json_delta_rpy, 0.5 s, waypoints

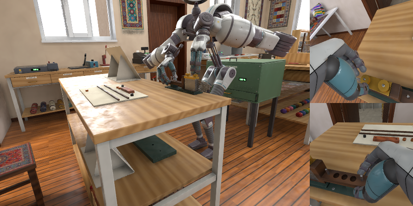R 594 373 863, -7 57 -82, 99 11 -1, 30, tips 22 33 153, 30 83 155, 6 83 155. L 568 573 938, 2 -2 -100, -65 -76 1, 27, tips 22 -35 152, 33 -83 155, 9 -83 153. Camera 1108 1272 1034, -39 -88 -29, -91 42 -4

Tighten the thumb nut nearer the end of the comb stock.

{"right": {"position": {"x": 0.0, "y": 0.0, "z": 0.1}, "rotation": {"roll": -0.1, "pitch": 0.0, "yaw": 0.1}, "grip": 0.09, "thumb": {"thumb_x": 3.1, "thumb_y": 34.1, "thumb_z": -11.7}, "index": {"index_x": -1.0, "index_y": -24.1, "index_z": -7.7}, "middle": {"middle_x": 0.0, "middle_y": -12.9, "middle_z": -4.7}}, "left": {"position": {"x": 0.2, "y": 0.2, "z": -12.4}, "rotation": {"roll": 0.0, "pitch": -0.1, "yaw": 0.0}, "grip": 0.27, "thumb": {"thumb_x": -0.1, "thumb_y": 3.2, "thumb_z": 0.7}, "index": {"index_x": 0.0, "index_y": -1.0, "index_z": 0.0}, "middle": {"middle_x": 0.0, "middle_y": -1.0, "middle_z": 1.0}}}
